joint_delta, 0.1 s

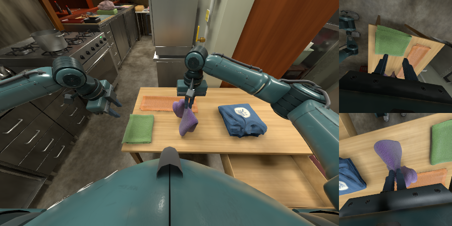R joints 76 25 -73 94 78 -102 66, 471 -85 985, 0 0 -100, 0 100 0, 8. L joints 76 63 -74 123 79 -80 -30, 429 218 1001, 26 -17 -95, 97 5 25, 40. Torso joints 423. Base. Head 0 49. Camera 107 0 1349, 66 0 -75, 0 -100 0

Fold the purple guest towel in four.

R508501497501508500502496 L501500500500500499500500 E500500
